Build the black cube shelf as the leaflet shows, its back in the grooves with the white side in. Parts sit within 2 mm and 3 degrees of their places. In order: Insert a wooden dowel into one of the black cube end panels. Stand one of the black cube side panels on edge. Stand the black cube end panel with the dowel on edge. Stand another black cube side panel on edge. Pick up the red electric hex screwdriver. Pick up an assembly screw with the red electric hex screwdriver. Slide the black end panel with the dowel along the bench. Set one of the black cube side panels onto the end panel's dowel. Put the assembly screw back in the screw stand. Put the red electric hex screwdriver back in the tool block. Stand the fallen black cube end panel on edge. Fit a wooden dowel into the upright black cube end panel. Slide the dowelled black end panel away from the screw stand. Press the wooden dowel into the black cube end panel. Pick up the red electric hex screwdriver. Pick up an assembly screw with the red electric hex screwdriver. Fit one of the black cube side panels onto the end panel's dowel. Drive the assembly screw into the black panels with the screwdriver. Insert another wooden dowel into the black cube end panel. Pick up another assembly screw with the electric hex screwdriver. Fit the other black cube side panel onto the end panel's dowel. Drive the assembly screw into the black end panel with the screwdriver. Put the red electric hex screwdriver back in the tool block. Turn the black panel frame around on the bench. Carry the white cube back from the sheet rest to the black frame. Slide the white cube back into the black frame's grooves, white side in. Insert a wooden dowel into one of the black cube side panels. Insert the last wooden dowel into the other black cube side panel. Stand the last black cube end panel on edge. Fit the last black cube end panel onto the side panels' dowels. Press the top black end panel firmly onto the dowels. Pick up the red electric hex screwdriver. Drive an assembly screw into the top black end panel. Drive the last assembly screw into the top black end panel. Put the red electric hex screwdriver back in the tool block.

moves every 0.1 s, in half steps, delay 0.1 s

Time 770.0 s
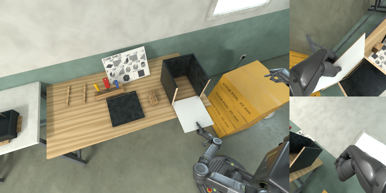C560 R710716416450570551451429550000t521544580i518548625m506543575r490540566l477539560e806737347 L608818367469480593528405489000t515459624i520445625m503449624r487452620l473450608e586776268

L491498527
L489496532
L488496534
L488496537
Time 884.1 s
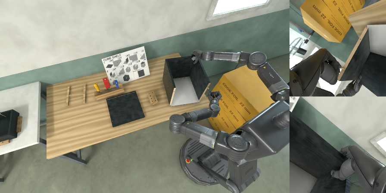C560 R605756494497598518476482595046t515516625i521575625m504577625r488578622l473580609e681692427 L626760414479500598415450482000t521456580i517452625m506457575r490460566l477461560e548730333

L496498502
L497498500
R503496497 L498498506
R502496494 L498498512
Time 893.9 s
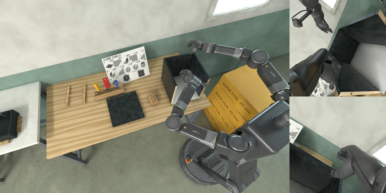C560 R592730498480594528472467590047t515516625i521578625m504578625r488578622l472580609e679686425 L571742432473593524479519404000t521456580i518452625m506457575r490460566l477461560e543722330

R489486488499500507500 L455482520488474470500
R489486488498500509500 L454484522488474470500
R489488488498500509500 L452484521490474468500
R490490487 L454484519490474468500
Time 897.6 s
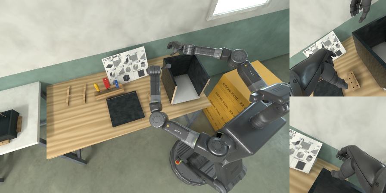C560 R548725489467591524471466589047t515516625i521578625m504578625r488578622l472580609e644684425 L516736434516599505531500405072t515512623i515394624m506457575r490460566l478461560e518714333

hold
hold
L507496498500500500500
hold
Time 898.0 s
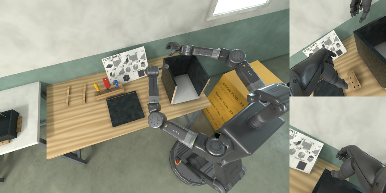C560 R546726488468591524470466589047t515516625i521578625m504578625r488578622l472580609e643684425 L514736434517598506531500405072t515512623i515394624m506457575r490460566l478461560e517714333

hold
R501504498 L501522498t500491501i500505501
R501510498 L501548498t500485502i500510502
R503516500 L504584498t500485501i500512501
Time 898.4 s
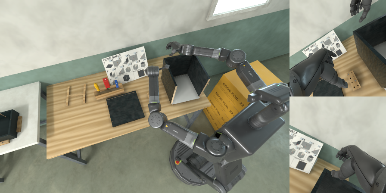C560 R546726488467591524470466589047t515516625i521578625m504578625r488578622l472580609e644684425 L514737434517598506531500405068t515509624i515396624m506457575r490460566l478461560e517715333

R504520501 L504600501t500488500i500513500
R506524499 L504614501t500490500i500511500
R506526499 L504614501t500489500i500512500
R506524499 L504616501t500488500i500512500
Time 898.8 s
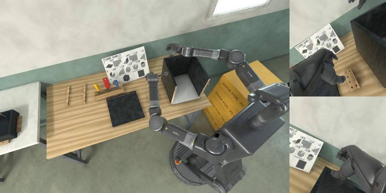C560 R547730489467591524470466589047t515516625i521578625m504578625r488578622l472580609e644686426 L514755434517598505531500405042t515492625i515413625m506457575r490460566l478461560e519724331

R504522501 L504616501t500490500i500512500e520546498
R504524501 L503616500t500491500i500512500e522542502
R503524500 L504612498t500491500i500512500
R503518500 L504594498t500490500i500508500
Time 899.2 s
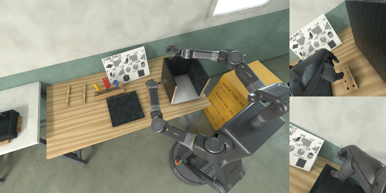C560 R547736489467591524470466589047t515516625i521578625m504578625r488578622l472580609e644689426 L515781435517598505531500405020t515477625i515430626m506457575r490460566l478461560e522734330

R503512500 L503568500t500495500i500506500
R504506498 L501534498i500502500
Lt500492498i501510498m500500499r500499499l501499499
Lt500498500i500502500r500499500l501500500
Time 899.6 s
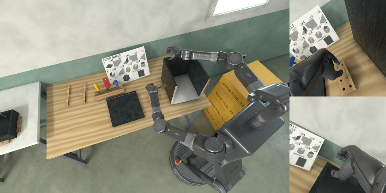C560 R547738490467591524470466589047t515516625i521578625m504578625r488578622l472580609e644691426 L515794435517598505531500405009t515471625i515437626m506457575r490460566l478461560e526739331

L501496498
Lr500500501
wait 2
Li500499500
hold
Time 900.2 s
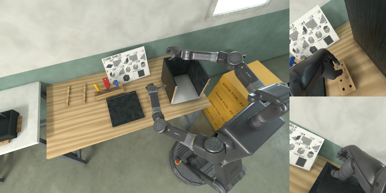C560 R547738490467591524470466589047t515516625i521578625m504578625r488578622l472580609e644691426 L515793435517598505531500405006t515469625i516439626m506457574r490460566l479461560e526739331

hold
L501506498500502503500
L501516498
L503530497
L501534498
L501534498
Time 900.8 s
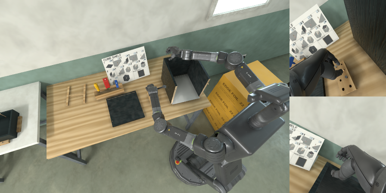C560 R547738489467591524470466589047t515516625i521578625m504578625r488578622l472580609e644691426 L515797435516599505530500405006t515469625i516439626m506457574r490460566l479461560e527740332

L503530500
L503526497
L503520497
L501514498
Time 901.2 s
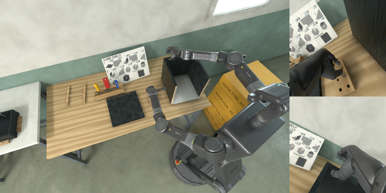C560 R547738490467591524470466589047t515516625i521578625m504578625r488578622l472580609e644691426 L515803435516599505530500405006t515469625i516439626m506457574r490460566l479461560e530742333

L501508498
hold
hold
L501498498
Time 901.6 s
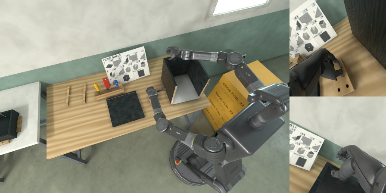C560 R547738490467591524470466589047t515516625i521578625m504578625r488578622l472580609e644691426 L515806435516599505530500405006t515469625i516439626m506457574r490460566l479461560e531743334

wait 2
Lt500493500i500505500
hold
Lt500493500i500506500
Lt500493499i501506500m500500501
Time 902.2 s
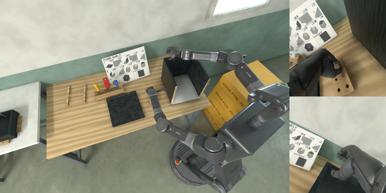C560 R547738490467591524470466589047t515516625i521578625m504578625r488578622l472580609e644691426 L515806435516599505530500405000t515463625i516442626m506457574r490460566l479461560e531743334

Lt501495498i501504498m501500500r500500499l500500499
Lt501493497i501507497m500500497r500500497l500500498
Li501506497l500500497
Lm500500497r500500497
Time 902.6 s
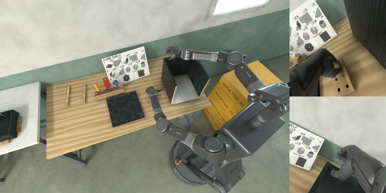C560 R547738490467591524470466589047t515516625i521578625m504578625r488578622l472580609e644691426 L515806435516599505530500405000t515462625i516444626m506457572r490460564l479461559e531743334

Lt500494498m500500497r500500497l501500497
hold
Lm500500497r500499498l500499498
hold
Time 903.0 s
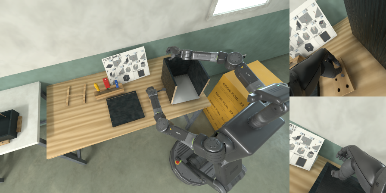C560 R547738489467591524470466589047t515516625i521578625m504578625r488578622l472580609e644691426 L515806435516599505530500405000t515462624i516444625m506456569r490460561l479461555e531743334

hold
L503496497m500500499r499499499l500499499
hold
L501496496
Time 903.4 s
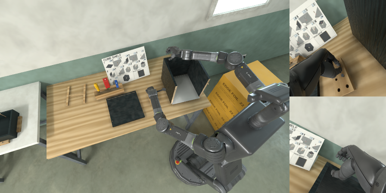C560 R547738490467591524470466589047t515516625i521578625m504578625r488578622l472580609e644691426 L515806435516599505530500405000t515462624i516444625m506456567r490458560l478460554e531743334

hold
hold
hold
L501486498
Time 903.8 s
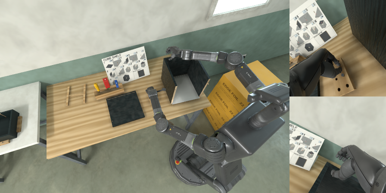C560 R547738490467591524470466589047t515516625i521578625m504578625r488578622l472580609e644691426 L515806434516599505530500405000t515462624i516444625m506456567r490458559l478459554e531743333

L501472498
L501454498
L503448497
L501452498
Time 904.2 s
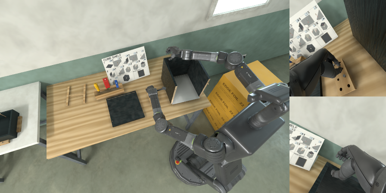C560 R547738490467591524470466589047t515516625i521578625m504578625r488578622l472580609e644691426 L515800435516599505530500405000t515462624i516444625m506456567r490458559l478459554e529742332

L501464498
L503480500
hold
L503496497
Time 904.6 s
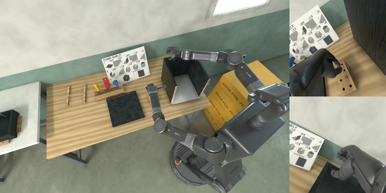C560 R547738490467591524470466589047t515516625i521578625m504578625r488578622l472580609e644691426 L515794435516599505530500405000t515462624i516444625m506456567r490458559l478459554e527740331

Lt502494498r500500499
hold
hold
hold
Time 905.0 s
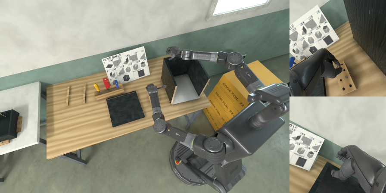C560 R547738489467591524470466589047t515516625i521578625m504578625r488578622l472580609e644691426 L515794434516599505530500405000t516462624i516444625m506456567r490458559l478459554e527740331

hold
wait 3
R503500497 L508490491507502503500e487500482
R503504497 L514484480514506508500e478510457
R503508497 L523478465523508513500e470522429
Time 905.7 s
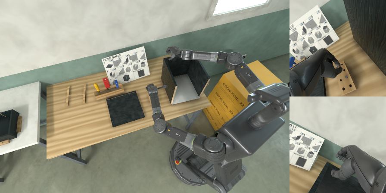C560 R547738490467591524470466589047t515516625i521578625m504578625r488578622l472580609e644691426 L516794434515599506530502405000t516462624i516444625m506456567r490458559l478459554e526740330

R501510496 L530474457529510518500
R503510497 L533470452533512519500
R503512497499500502500 L535470454533512519500
R501512498 L535470454533512519500
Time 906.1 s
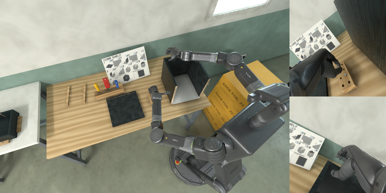C560 R547740489467591524470466589047t515516625i521578625m504578625r488578622l472580609e644692426 L520789428505597523522521405000t516462624i516444625m506456567r490458559l478459554e520745315

R501512498 L535470454533512519500
R503512497 L535472454533512519500t500494499
R503512497 L532472454532510518500
R504512498e494500498 L534472455533510519500
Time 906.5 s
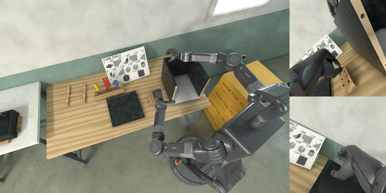C560 R547743489467591524471466589047t515516625i521578625m504578625r488578622l472580609e644694427 L526784420495590544511544411000t516462624i516444625m506456567r490458559l478459554e520751299

R504510498e493500499 L534472458533512519500
R503510497 L537474460533512519500
R503514497 L537474463533512519500
R501512498 L542474467533512519500
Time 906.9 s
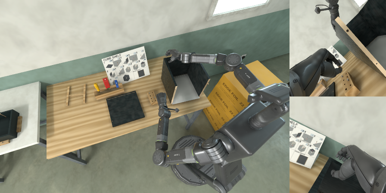C560 R547746489467591524471466589047t515516625i521578625m504578625r488578622l472580609e643694426 L532778412489577563498563423000t515462625i516444625m506456567r490458559l478459554e526758285

R503510500 L544474468533512519500
R501512498498500499500 L548474472533510519500
R504514498 L549474475533510519500
R501512498 L550474479533510519500
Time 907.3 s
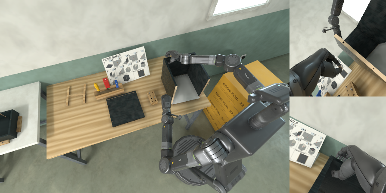C560 R547749489467591524470466589047t515516625i521578625m504578625r488578622l472580609e643696426 L540773407485559579483577439000t515462625i516444625m506456567r490458559l478459554e536766276

R503512500 L551474482533512519500
R503512500 L552476483533512519500
R503512500 L552476483533512519500
R503510500 L553476481533510519500
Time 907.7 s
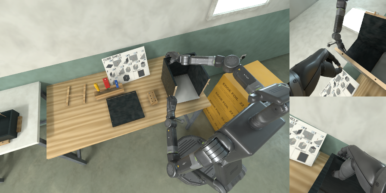C560 R547752489468592523470467590047t515516625i521578625m504578625r488578622l472580609e642697426 L549767403485538591469586459000t515462625i516444625m506456567r490458559l478459554e548773273

R501510498 L552474483533510519500
R503510497 L544478490529510515500
R501508498 L533482501523508513500
R503506500 L518488519515506510500
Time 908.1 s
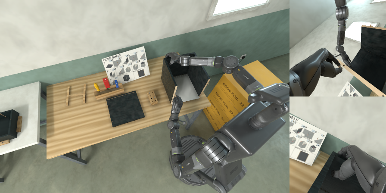C560 R547754489468592523470467590047t515516625i521578625m504578625r488578622l472580609e642699426 L559762401488516598456587480000t515462625i516444625m506456567r490458559l478459554e558777272

R502504501 L505492532509504505500
R501502498 L498494534
R501500498 L497498526
L499498514
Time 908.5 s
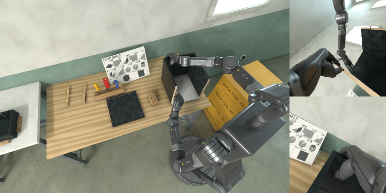C560 R547756489468592523470467590047t515516625i521578625m504578625r488578622l472580609e641700426 L561760406490509599452587488000t515462625i516444625m506456567r490458559l478459554e558778279

L499498504
hold
hold
hold
hold
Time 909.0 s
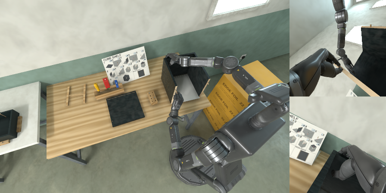C560 R548755489468592523470467590047t515516625i521578625m504578625r488578622l472580609e642700426 L560760408490509599452587488000t515462625i516444625m506456567r490458559l478459554e558778281

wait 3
L500498500
R503498497 L497498503
L498498506
L498498506
hold
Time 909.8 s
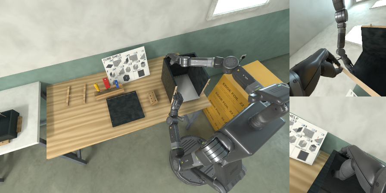C560 R548756489468592523470467590047t515516625i521578625m504578625r488578622l472580609e642700426 L560760409490509599452587488000t515462625i516444625m506456567r490458559l478459554e557778281

hold
hold
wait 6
L502498501
L500498503
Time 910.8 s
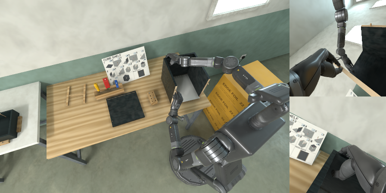C560 R548756489468592523470467590047t515516625i521578625m504578625r488578622l472580609e642700426 L559760409490509599452587488000t515462625i516444625m506456567r490458559l478459554e557778282

L500498503
L500498503
hold
hold
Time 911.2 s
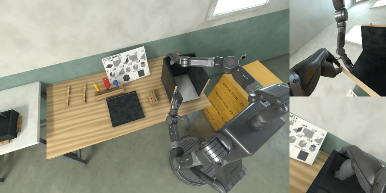C560 R548756489468592523470467590047t515516625i521578625m504578625r488578622l472580609e642700426 L559760410490509599452587488000t515462625i516444625m506456567r490458559l478459554e557778283

hold
L500498500t501492497i501507497
Lt502488496i502511496m500499498l500500499
Lt501487495i502512495r500499498l500499498
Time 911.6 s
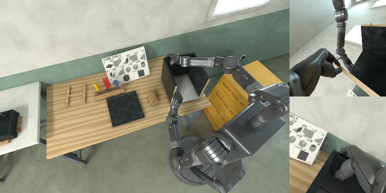C560 R548756489468592523470467590047t515516625i521578625m504578625r488578622l472580609e642700426 L559760410490509599452587488000t515462625i516444625m506456567r490458559l478459554e557778283

Lm500500497
L503498500i502512496m500500498r500499498
Lt502487496m500500498
hold
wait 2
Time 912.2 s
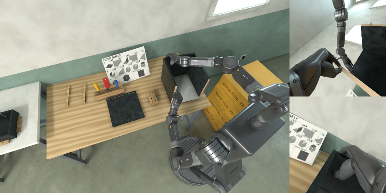C560 R548756489468592523470467590047t515516625i521578625m504578625r488578622l472580609e642700426 L559760410490509599452587488000t515462624i516444625m506455563r490457556l478458552e557778283

L502498501
hold
hold
L503498500
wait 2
R503496497 L503498503
L502498504
R503498497 L501498506
R502498494 L501498506
Ri500499500 L501498506
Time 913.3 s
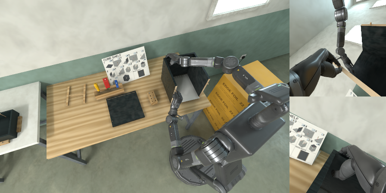C560 R548756488468592523470467590047t515516625i521578625m504578625r488578622l472580609e642700426 L559760411491509599452587488000t515462624i516444625m506455563r490457556l478458552e557778284

L501498506
L501498506
Ri500497500
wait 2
R502498494502500501500
Ri500496500l501498500
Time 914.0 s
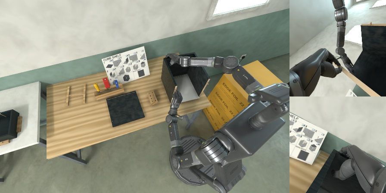C560 R548756488468592523470467590047t515516625i521579625m504578625r488578622l472581609e642700426 L559760411491509599452587488000t515462624i516444625m506455563r490457556l478458552e557778284

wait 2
Ri499495500l500498500
R499498494 Lt502493498i501507498
R500498497i499494500l500498500 L502498501t500499500i500501500
R498498499 L503498500t500501500i500499500
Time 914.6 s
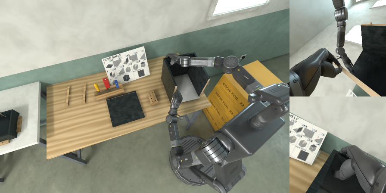C560 R548755488467592523470467589047t515516625i520579626m504578625r488578622l473580609e643700427 L559760411491509599452587488000t515462625i516444626m506455563r490457556l478458552e557778284

Lt500501500i500499500
Ri501496499 Lt500502500i500498500
Rl500501500 Lt500502500i500497500
Lt500506500i499494500m500501503r500502502l500501502
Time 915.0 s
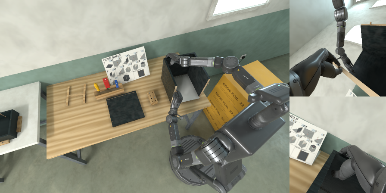C560 R548755489467592523470467589046t515516625i521576625m504578625r488578622l473579609e642700426 L559760412491509599452587488001t515465625i516442626m506455563r490457556l478458552e557778284

Ri500498500 Li499496500m500500504r500501504l501502503
L500498497t500503500m500502506l501503504
Ri500499500 L498498496m500501507r500501506l501501505
Lm500500505r500501505
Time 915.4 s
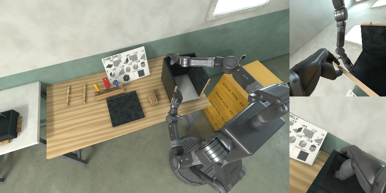C560 R548756489467592523470467589046t515516625i521576625m504578625r488578622l473580609e642700426 L559760412491509599452587488008t515470625i516437626m506457568r490459560l479461555e557778284

L498498496m500499504r500501504l500499503
Lr500500502l500500502
Ri500499500
Lm500500501
hold
L503498490
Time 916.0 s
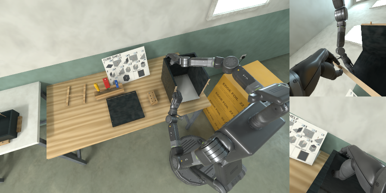C560 R548756488467592523470467589046t515516625i521577625m504578625r488578622l473580609e642700426 L559760411490509599452587488008t515470625i516437626m506457574r490460566l478461560e557778284

Ri500499500 L506498479
Ri499500500 L508498468
Ri500501500 L509498463502498501500
L507498472
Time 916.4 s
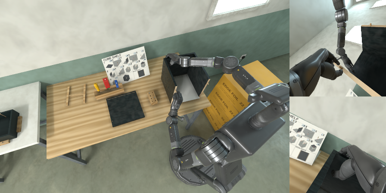C560 R547756488467592523470467589046t515516625i521577625m504578625r488578622l473580609e642700426 L559760409490509599452587487008t515470625i516437626m507457574r490460566l478461560e557778281

hold
hold
hold
hold
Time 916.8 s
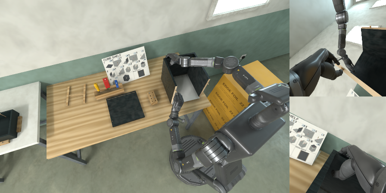C560 R548756488467592523470467589047t515516625i521578625m504578625r488578622l473580609e642700426 L560760405489508599452587488008t515470625i516437626m507457574r490460566l478461560e559778278

hold
L504498501
hold
hold
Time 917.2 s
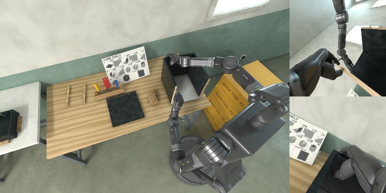C560 R548756488467592523470467589047t515516625i521578625m504578625r488578622l473580609e642700426 L560760405490508599452587488008t515470625i516437626m507457574r490460566l478461560e559778278

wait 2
Rl499500501 Li500499500
Lt512495499i500494501m500500502r500500501
Ri500498500 Lt537479492i499463498m498494526r500500516l501501503
Lt548461478i502440487m496455550r497481544l497494527
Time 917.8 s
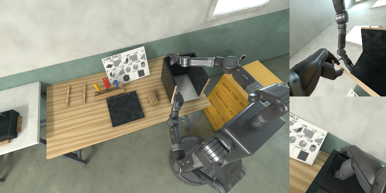C560 R548756489467592523470467589047t515516625i521579625m504578625r488578622l472582609e642700426 L560760405490508599452587488008t518469625i516435626m507457575r490460566l478461560e559778278

Lt536449463i510435473m493404532r493431549l488462544
Lt504447457i509460477m496404500r489404517l478427525
Ri500497500 Lt489464470i508484487m503444481r496419484l484427497
Rl501498500 Lt492483485i504495495m505484489l495458484
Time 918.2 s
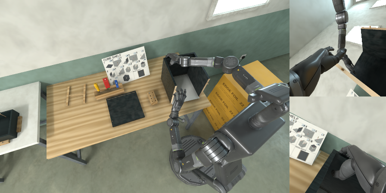C560 R548756489467592523470467589047t515516625i521579625m504578625r488578622l472582610e642700426 L560760405490508599452587488033t568414589i523364604m499369619r483395621l463424605e559778278

Lt497498499i499506507m504503503r502489490l500488491
Rl501497499 Lt499514510i492536523m501535517r501516512l501502502
Lt490528514i490568527m500584504r504569518l506534515
Lt478539508i495575514m502590467r507597485l514570500
